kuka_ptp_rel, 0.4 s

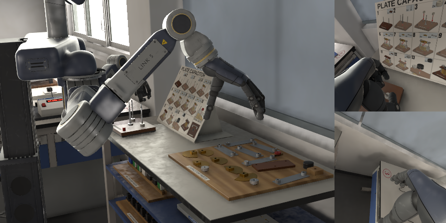R joints 90 91 -48 92 82 -96 14, 401 -491 359, 0 0 -100, 97 -26 0, 96, tips 15 -12 123, 21 106 124, 4 106 125, -13 107 122, -28 104 102. L joints 88 50 -39 85 38 -81 23, 397 635 153, 26 -15 -95, -55 -83 -1, 19, tips 17 -23 106, 17 -70 108, 7 -44 74, -10 -40 66, -22 -39 59. Torso joints 616. Base. Camera 22 -1565 651, 20 95 -24, 97 -22 -5

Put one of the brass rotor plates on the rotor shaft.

R: PTP_REL {A1 0.00, A2 0.07, A3 0.06, A4 -0.04, A5 0.06, A6 -0.05, A7 0.00}
L: PTP_REL {A1 -2.50, A2 -6.42, A3 -4.33, A4 12.75, A5 -2.16, A6 -3.95, A7 4.13}
